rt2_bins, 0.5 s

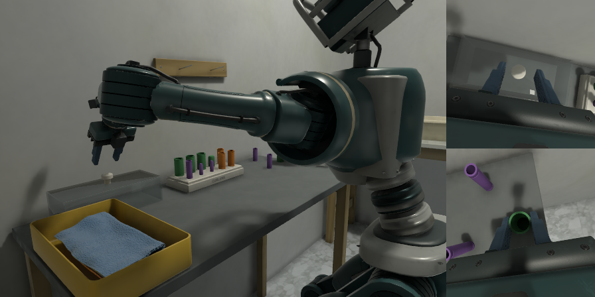R 525 -428 52, 56 0 -83, 2 -100 2, 33. L 581 376 157, 57 1 -82, 1 -100 0, 50. Base. Camera -237 741 345, 68 -70 -20, -72 -69 -2

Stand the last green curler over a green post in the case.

0 128 128 136 128 128 128 190 128 128 128 128 128 128 138 128 128 128
